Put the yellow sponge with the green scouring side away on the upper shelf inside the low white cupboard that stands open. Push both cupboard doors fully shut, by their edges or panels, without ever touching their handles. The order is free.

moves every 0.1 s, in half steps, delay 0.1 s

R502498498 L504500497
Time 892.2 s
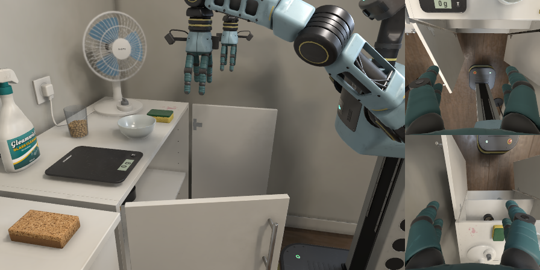C523 R527552549500600500483500401111t519434631i519566631m481566631r481434631e601512563 L498545442500600500517500599112t519566631i519434631m481434631r481566631e562510405

R502502500 L504504497
R502512500e496516499 L504514497e497518505
R504528499e498530498 L502528498e497534505
R504544497e498546498 L502544500e497548505
R502558498e498554500 L502558500e498554498
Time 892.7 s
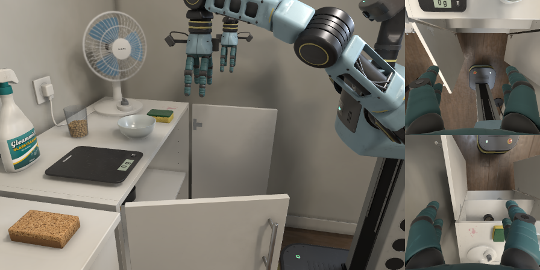C523 R527554550500600500483500401111t519434631i519566631m481566631r481434631e601514563 L498547442500600500517500599112t519566631i519434631m481434631r481566631e562512404

R502562498e496556501 L504562499e497556496
R502560498e496556501 L504560497e498556498
R502554498e496556499 L504556497e498556502
R502552500e496556499 L504554497e499556504
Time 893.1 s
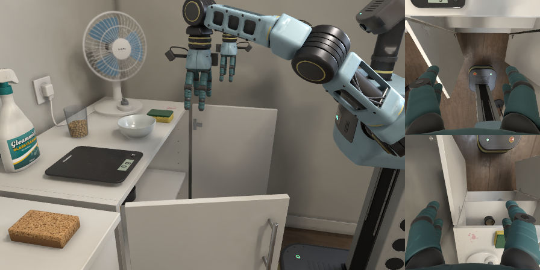C523 R527564549500600500483500401111t519434631i519566631m481566631r481434631e601523564 L498557442500600500517500599112t519566631i519434631m481434631r481566631e562521404

R502552500e498556498 L502552498e497558505
R504552499e498554498 L502552500e497558505
R504552497e497554496 L502552500e497558505
R502552498e497554496 L504552497e499558504
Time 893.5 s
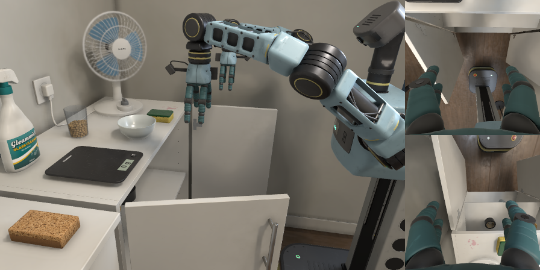C523 R527572550500600500483500401111t519434631i519566631m481566631r481434631e601532564 L498566442500600500517500599112t519566631i519434631m481434631r481566631e562529404

R502552498e495556497 L504554497e498558502
R502550500e495556497 L504552497e499558504
R502548500e495556497 L502550498e497558507
R502540500e495552495 L502540500e498558511
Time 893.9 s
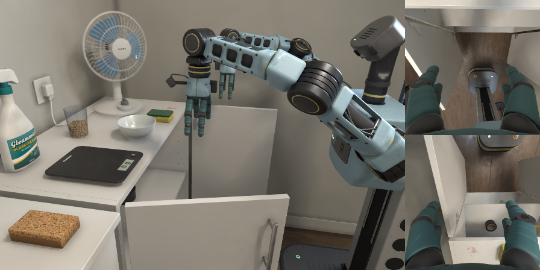C523 R527581549500600500483500401111t519434631i519566631m481566631r481434631e601541564 L498575442500600500517500599112t519566631i519434631m481434631r481566631e562538404

R502528498e495538495 L502528500e498544511
Le497526509
L504504497
hold
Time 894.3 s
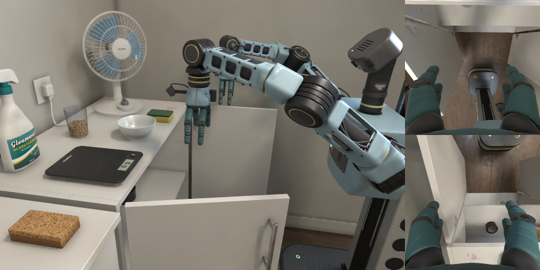C523 R527587550500600500483500401111t519434631i519566631m481566631r481434631e601547563 L498580442500600500517500599112t519566631i519434631m481434631r481566631e562545405

hold
hold
R480496489501500508500t500506500i500494500m500494500r500506500 Lt500494500i500506500m500506500r500494500
R457490477503500518500t500507501i500496501m500496501r500504501 Lt500488500i500512500m500512500r500488500
